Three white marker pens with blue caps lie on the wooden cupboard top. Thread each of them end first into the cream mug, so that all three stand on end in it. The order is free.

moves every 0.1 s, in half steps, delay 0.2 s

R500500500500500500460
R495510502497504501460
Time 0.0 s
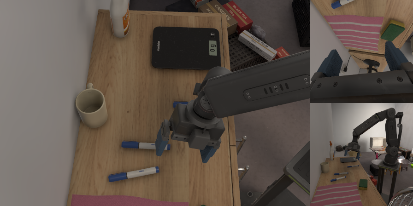C560 R515680324470590468595531497094

R486524506492512503460
R478536509483526507500
R473540509471542512500
R473544509464550513460
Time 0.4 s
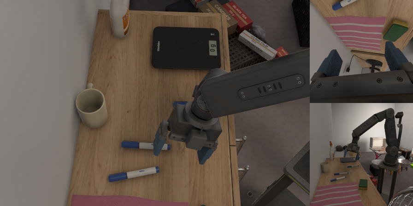C560 R513683324467588466594532491093

R475544510464552513467
R479544510468552510500
R479544510470552507500
R479550510468554501500
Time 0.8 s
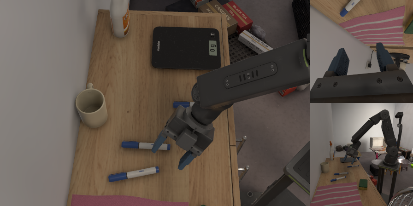C560 R508693326446575462581533451057

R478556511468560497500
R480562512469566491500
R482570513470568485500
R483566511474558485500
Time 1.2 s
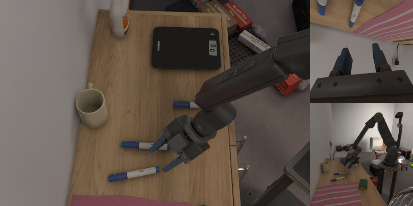C560 R504702328434568469558521421046

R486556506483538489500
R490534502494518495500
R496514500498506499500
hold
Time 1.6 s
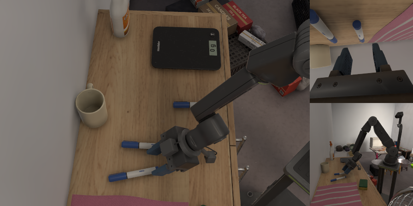C560 R500717330431571485522500402046

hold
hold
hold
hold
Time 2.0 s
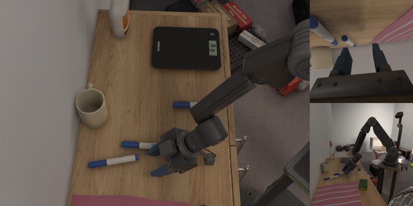C560 R500717330431571485521500402046

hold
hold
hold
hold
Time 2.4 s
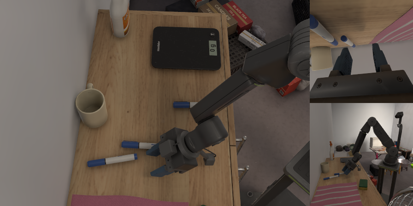C560 R500717330431571485521500402046

R487500509500502500482
R469498520500506500500
R447494533500512500500
R433492542500516500500
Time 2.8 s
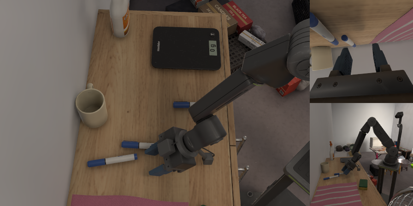C560 R498717331431571486520500402046

R441498537500514500500
R459504524500510500500
R478504511
hold
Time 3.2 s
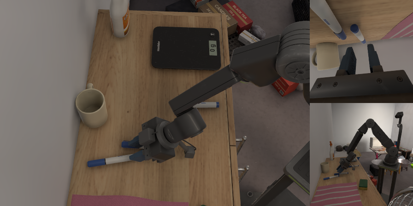C560 R486716339430571492511500401028

hold
hold
R498516499
R494532499
R491542500
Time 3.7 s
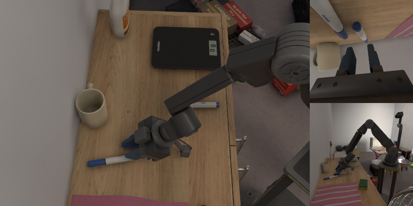C560 R485717340430571493510500400028

R488540501
R491534500
R494522499
R496510498500502500500
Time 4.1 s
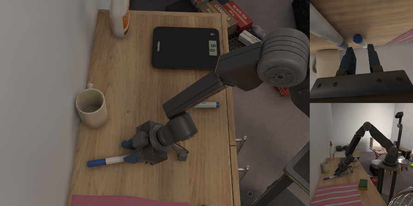C560 R483724339430571493510500400028

R498504499
hold
R500500500500500500472
hold
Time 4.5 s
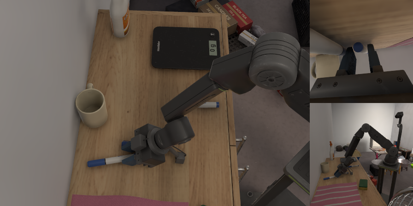C560 R482727339430571494509500400028

hold
hold
hold
hold
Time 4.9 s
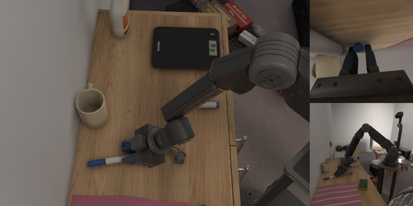C560 R482727339429571494509500400017

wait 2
R501480503502498501500
R499460506507492504500
R494442520524472510500
R491436536544450516500
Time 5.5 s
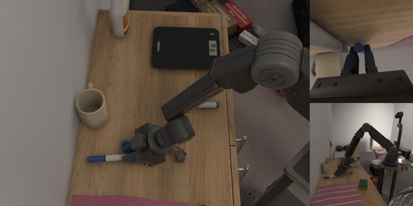C560 R482725340429570494510501401016

R485436546555440519500
R481442546560438519500
R476442546562438518500
R475442545565438518500
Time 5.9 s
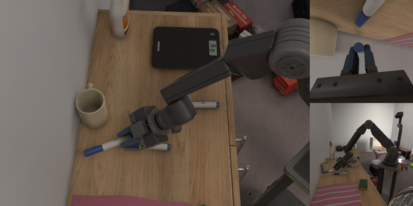C560 R480712347424565489541534415016

R473440544566440516500
R472442542567442514500
R470442541569442515500
R469442538569442515500
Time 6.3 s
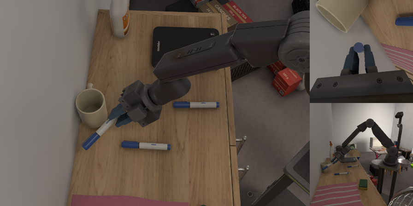C560 R474700356423562485562570464016

R472442533570442513500
R472444528570444509500
R472448524571446507500
R473454522566448507500
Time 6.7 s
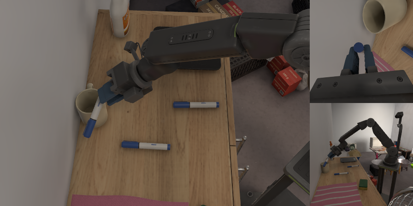C560 R469688364423562483556577529016

R478466516552460504500
R487480509535474502500
R494490504520486501500
hold
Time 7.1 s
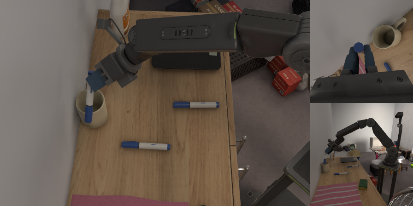C560 R464680368426566485538559571016

hold
hold
R493494510513492502500
R487490520529482501500
R481492528551466497500
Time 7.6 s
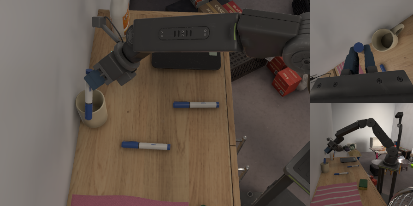C560 R463678368427567486533552578016

R476502530565456495500
R477524531551466497500
R485550528526482498500
R494566520510494498500
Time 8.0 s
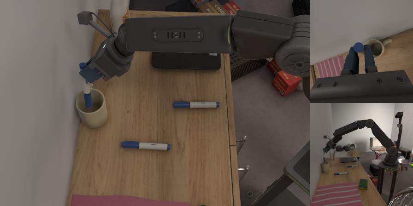C560 R459677373430571493514523596016

R498568508
R499564502
R500556500
R500546500
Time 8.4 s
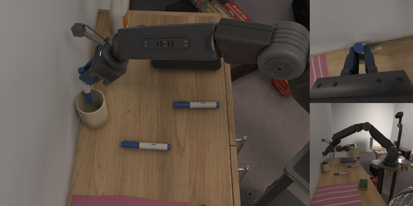C560 R457689377431573496506511599016

R502538501
R500530500
R500522500
R500512500
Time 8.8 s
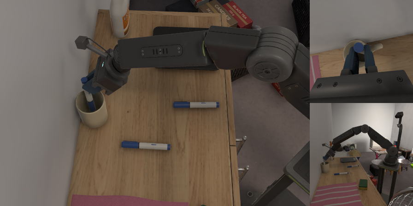C560 R457699377431573496506511599016

hold
hold
hold
R500500500500500500520
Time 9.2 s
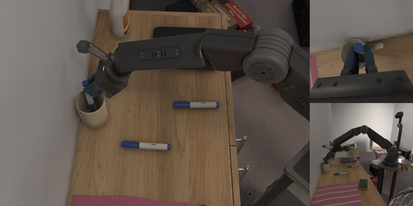C560 R457703377431573496506511599016

hold
hold
hold
hold
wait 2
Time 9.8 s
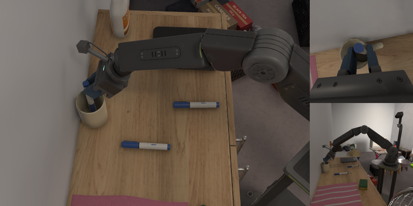C560 R457703377431573496506511599029

hold
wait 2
R513492500
R531486500498500499511
R565478504493508501500
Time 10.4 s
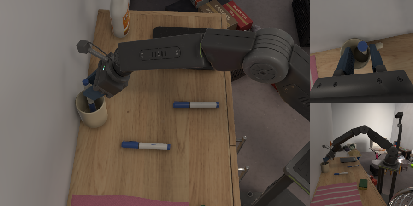C560 R457703377431573496506511599036

R594480505482518500500
R603486505462540501500
R597498503443558502500
R589506503431568503500
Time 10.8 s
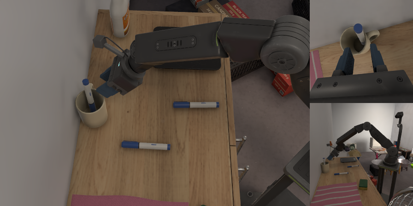C560 R470699378431572496512517598043

R584508503428570504500
R581508503428570501500
R581510503428570501500
R581512503426568500500
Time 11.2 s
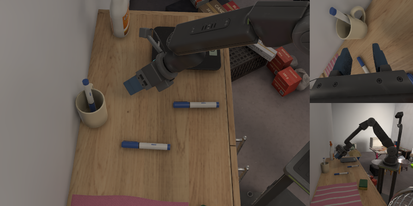C560 R489699379428569497550556566047

R581512503426566500500
R580514503427566498500
R580516503428566497500
R580518503428566495500
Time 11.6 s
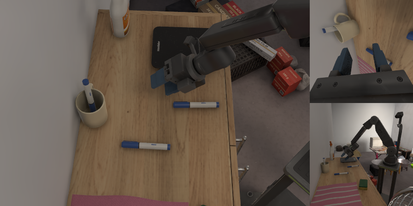C560 R506701380426567497567574499047

R581520503428568495500
R580522503427568494500
R580526503428568492500
R581534503430568491500
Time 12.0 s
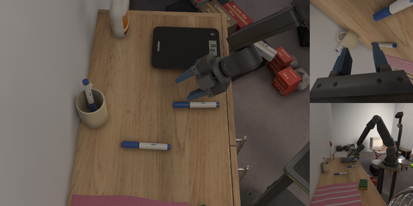C560 R523705380426567498552555434047

R581540503437564492500
R562544502457544496500
R536542500479522498500
R515526501492508498500
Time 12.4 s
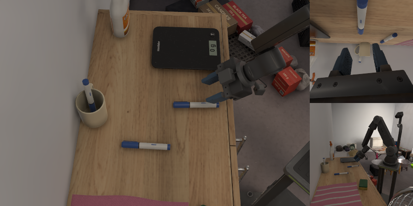C560 R537710381429570499517515403047

hold
hold
R500500500
hold
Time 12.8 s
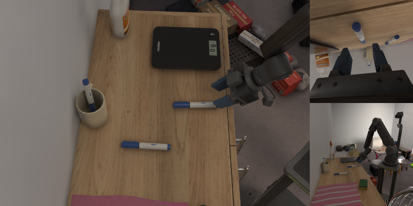C560 R544717381429571499501500400047

R498510499500498500490
R493524501
R488536501
R487542500
R489538499
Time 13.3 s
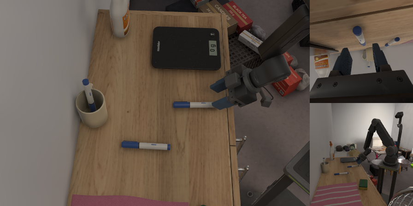C560 R543720381430571498502500400043

R493528501
R496516500
hold
R500502500
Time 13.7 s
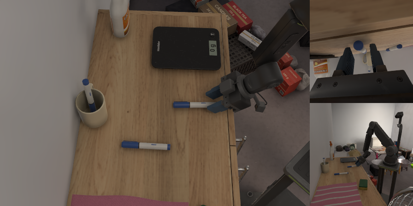C560 R541727381429571498502500400037

hold
R502500501500500500464
hold
R500500500
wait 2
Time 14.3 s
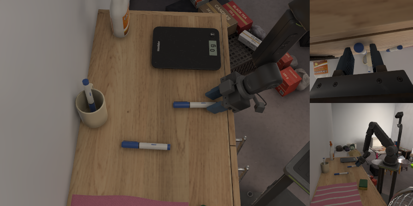C560 R541728381430571498502500400037

hold
hold
hold
hold
